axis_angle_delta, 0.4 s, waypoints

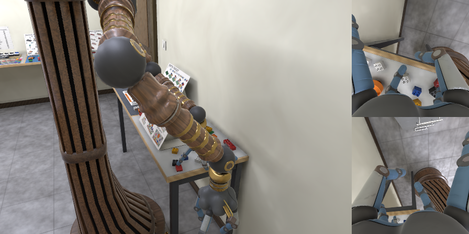R 256 -690 118, 0 0 -100, -59 81 0, 41, tips 0 -31 179, 146 0 157, 0 30 179, -145 0 159. L 448 -288 48, 18 -11 -98, -51 -86 0, 40, tips 0 30 179, 146 0 158, 0 -29 178, -146 0 158. Base. Camera -111 -1227 864, 34 82 -45, 92 -38 0

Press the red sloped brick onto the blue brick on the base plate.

right position: 0.0 0.0 0.0; gripper: 4.2; thumb: 0.0 -0.1 0.0; index: 0.0 0.0 0.0; middle: 0.1 0.0 0.0; ring: -0.1 0.0 -0.2
left position: -0.1 0.0 1.1; rotation: -0.18 -0.93 -0.33 0.5; gripper: 4.0; thumb: 0.0 -0.1 -0.1; index: 0.0 0.0 0.0; middle: 0.0 0.0 0.0; ring: 0.1 -0.1 0.1
base: 0.0 0.0 0.0
